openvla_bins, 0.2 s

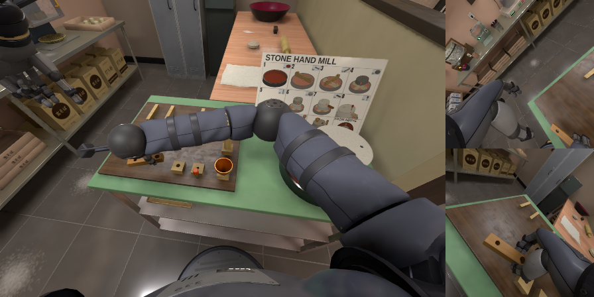R -231 29 546, 0 62 79, -22 -77 60, 20, tips 16 28 124, 24 62 125, 6 62 125, -9 40 62, -21 40 56. L -377 -115 381, 19 67 72, 95 6 -30, 81, tips 15 1 124, 24 -95 126, 6 -95 125, -10 -40 66, -21 -39 60. Base. Head -7 52. Camera 530, 0 -62 -78

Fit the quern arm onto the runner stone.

128 103 98 128 128 128 14 128 128 128 128 128 128 128 128 128 128 128 126 128 128 127 128 128 128 128 128 128 215 128 128 128 128 128 128 128 128 128 128 128 128 128 128 128 128 128 128 128 128
